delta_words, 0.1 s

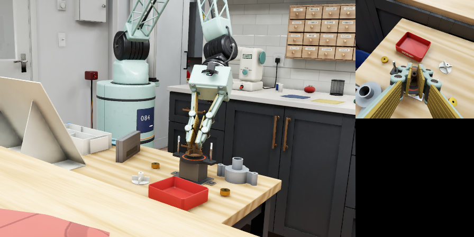R 60 257 1032, -24 72 -65, -94 0 34, 13. Camera 1196, 1 19 98, 100 -4 0

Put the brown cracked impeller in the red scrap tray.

R left 3 up 21 near 12 tipaway 0 close 13
